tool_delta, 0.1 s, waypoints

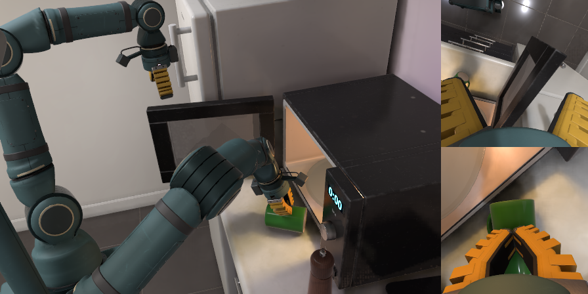R 111 723 772, 37 93 0, -29 12 -95, 0. L -198 427 944, 0 100 0, -34 0 94, 87. Camera 803, -5 55 83, 100 9 0

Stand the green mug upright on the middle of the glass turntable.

R501502505503489501537 L499500500500500500501
